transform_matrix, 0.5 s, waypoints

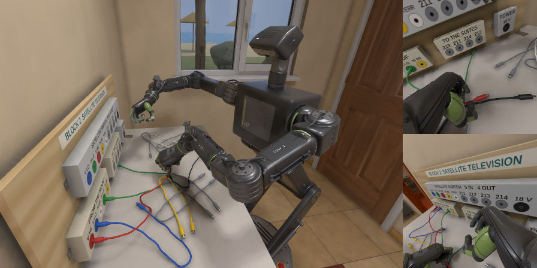R 466 -297 208, 6 76 -64, 100 -8 0, 10, tips 17 29 107, 17 65 108, 6 43 74, -10 40 66, -22 39 60. L 407 -176 38, -12 -30 -94, -94 34 2, 11, tips 17 -29 106, 17 -65 108, 6 -44 74, -10 -40 66, -22 -39 59. Base. Camera 665 529 574, -46 -77 -45, -87 50 3
right matrix: 0.056 0.996 0.063 0.466 0.640 -0.084 0.764 -0.297 0.766 -0.002 -0.643 0.208; gripper: 0.010; thumb: 0.017 0.029 0.107; index: 0.017 0.065 0.108; middle: 0.006 0.043 0.074; ring: -0.010 0.040 0.066; little: -0.022 0.039 0.060
left matrix: -0.315 -0.941 -0.124 0.407 -0.891 0.338 -0.303 -0.176 0.327 0.015 -0.945 0.038; gripper: 0.011; thumb: 0.017 -0.029 0.106; index: 0.017 -0.065 0.108; middle: 0.006 -0.044 0.074; ring: -0.010 -0.040 0.066; little: -0.022 -0.039 0.059
base: 0.000 0.000 0.000

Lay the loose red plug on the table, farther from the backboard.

right matrix: 0.055 0.996 0.063 0.466 0.641 -0.084 0.763 -0.297 0.766 -0.001 -0.643 0.208; index: 0.017 0.064 0.108; middle: 0.006 0.044 0.074; little: -0.021 0.039 0.060
left matrix: -0.335 -0.934 -0.122 0.392 -0.882 0.356 -0.309 -0.196 0.332 0.004 -0.943 0.038; index: 0.017 -0.066 0.107; ring: -0.010 -0.041 0.065; little: -0.021 -0.040 0.059
